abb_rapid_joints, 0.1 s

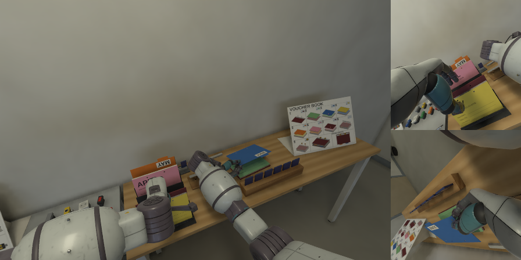R joints 50 2 -5 64 -48 -102 -118, 765 -417 100, 19 -98 -6, -33 -1 -94, 0, tips 21 50 152, 34 67 154, 9 66 154. L joints 102 39 -106 125 19 -76 96, 659 22 234, 33 -3 -94, -94 10 -33, 64, tips 21 -15 154, 34 -100 154, 9 -101 154. Torso joints 533. Base. Camera 187 51 822, 77 -32 -55, -45 -89 -10
T_ROB_R: MoveAbsJ [50.4,1.8,-5.3,64.2,-48.4,-101.9,-117.6], vmax, fine, tool0;
T_ROB_R: g_MoveTo 0.0;
T_ROB_R: Set_thumb [21.5,50.1,152.4];
T_ROB_R: Set_index [33.7,66.9,153.6];
T_ROB_R: Set_middle [9.3,65.8,154.0];
T_ROB_L: MoveAbsJ [101.6,39.1,-106.1,124.7,19.3,-75.9,96.1], vmax, fine, tool0;
T_ROB_L: g_MoveTo 64.5;
T_ROB_L: Set_thumb [21.2,-15.4,153.8];
T_ROB_L: Set_index [33.7,-99.9,154.2];
T_ROB_L: Set_middle [9.0,-100.7,154.1];
Set_torso [533.1];
Set_base [0.0,0.0,0.0];

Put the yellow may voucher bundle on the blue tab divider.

T_ROB_R: MoveAbsJ [50.5,1.9,-5.0,62.9,-48.0,-101.4,-117.0], vmax, fine, tool0;
T_ROB_R: Set_thumb [22.3,76.7,140.5];
T_ROB_R: Set_index [31.6,57.1,149.6];
T_ROB_R: Set_middle [7.0,51.9,146.8];
T_ROB_L: g_MoveTo 64.8;
T_ROB_L: Set_thumb [21.2,-15.6,153.8];
T_ROB_L: Set_index [33.7,-100.1,154.3];
T_ROB_L: Set_middle [8.8,-101.0,153.9];
Set_base [0.0,-0.1,0.0];
